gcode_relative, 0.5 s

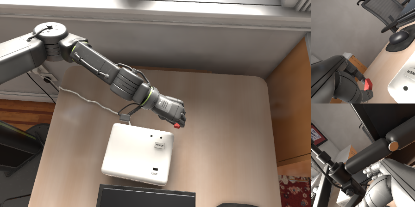R 394 -53 415, -39 87 -29, 92 37 -14, 81, tips 13 -10 103, 18 89 104, 3 90 105, -11 90 102, -24 88 86. L 429 624 138, 32 20 -93, -84 -39 -37, 6, tips 13 -25 104, 13 -51 106, 6 -37 55, -8 -35 49, -18 -34 45. Camera 545 460 781, -30 22 -93, 64 76 -3

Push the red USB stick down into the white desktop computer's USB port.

T2 G91 G1 X33.5 Y-78.2 Z29.0 A-29.4 B-7.5 C3.1 S0.0
T2 M100 (thumb) 0.0 -1.5 -0.2
T2 M100 (index) 0.8 1.8 -0.8
T2 M100 (middle) 0.0 -1.1 -1.8
T2 M100 (ring) -0.4 -0.3 -1.5
T2 M100 (little) -0.4 -0.5 -1.5
